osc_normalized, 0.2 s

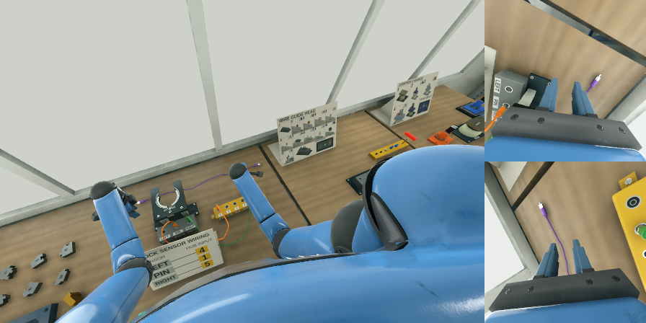R 551 -209 949, 40 -30 -87, -86 21 -47, 30. L 536 346 954, 2 1 -100, 96 27 3, 30. Base. Camera 98 -26 1739, 55 -21 -81, -35 -94 0

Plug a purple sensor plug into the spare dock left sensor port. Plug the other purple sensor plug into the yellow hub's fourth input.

[0.121, -0.158, 0.042, -0.187, 0.129, 0.051, 0.37, 0.125, 0.008, 0.047, 0.122, 0.021, -0.024, 0.37, 0.000, 0.000, 0.000]
